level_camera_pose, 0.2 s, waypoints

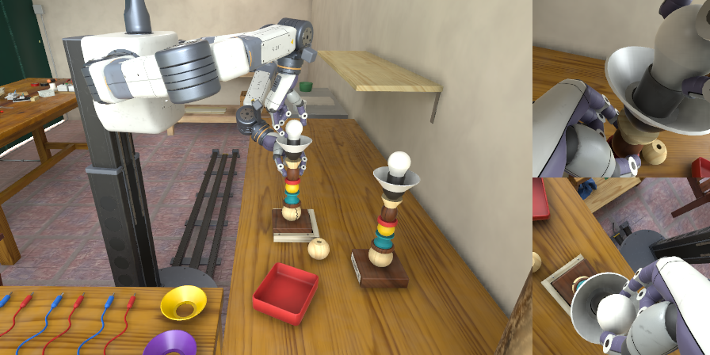R 76 281 862, 47 87 16, -83 50 -26, 23, tips 17 23 124, 16 77 125, 6 45 62, -10 43 56, -22 42 51. L 78 410 859, 14 57 -81, -99 0 -17, 18, tips 15 -23 124, 15 -68 125, 7 -45 63, -10 -43 56, -22 -42 51. Base. Camera 588, 0 45 89, 100 -1 0
R519570465547587516417550474023t500500500i500500500m500500500r500500500l500500500 L519602465514557419401500483018t500500500i500500500m500500500r500500500l500500500 B500500500

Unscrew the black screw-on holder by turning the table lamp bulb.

R519570466547587515417550474009t498513497i501487498r500499500 L519602465514557419401500483003t500488498i501508498r500500499l500500499
